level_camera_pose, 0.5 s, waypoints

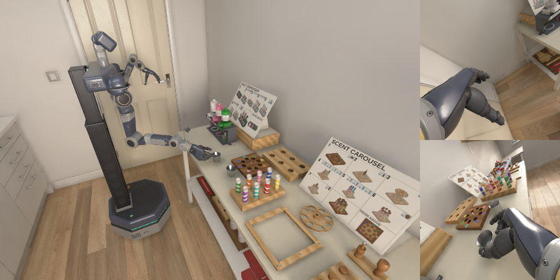R -14 731 1075, 83 42 37, 40 0 -91, 43, tips 15 7 124, 15 86 126, 6 43 74, -10 40 66, -22 39 59. L -517 478 1800, 0 100 0, -91 0 -41, 96, tips 15 12 123, 21 -106 124, 4 -106 125, -13 -107 122, -28 -104 102. Base. Camera 803, -2 51 86, 100 4 0
R497683519583542537540500409043t500500500i500500500m500500500r500500500l500500500 L371620700500600500409500459096t500500500i500500500m500500500r500500500l500500500 B500500500

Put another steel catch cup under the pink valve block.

R499686520583542537540500408043t500501500
